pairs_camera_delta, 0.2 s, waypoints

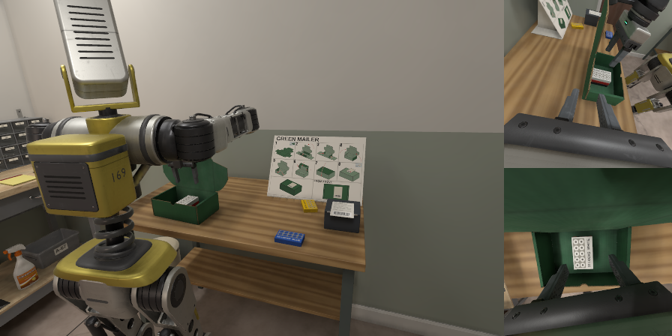R -270 50 1116, 9 89 45, 96 3 -26, 74. L -440 -48 1251, 76 63 -17, -43 28 -86, 34. Base. Camera 519, -5 -95 -30

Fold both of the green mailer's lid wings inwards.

R: position x=+11 y=-19 z=-15 rotation rx=-1.1 ry=-8.5 rz=-2.8 | L: position x=+0 y=+0 z=+0
